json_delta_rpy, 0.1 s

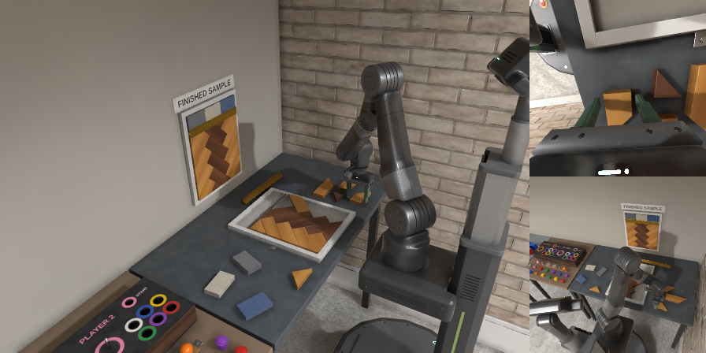R 325 -260 27, -1 0 -100, 100 -7 -1, 64. Base. Camera -152 1126 946, 49 -72 -49, -84 -54 -5

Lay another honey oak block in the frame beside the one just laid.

{"arm": {"grip": 0.41}}
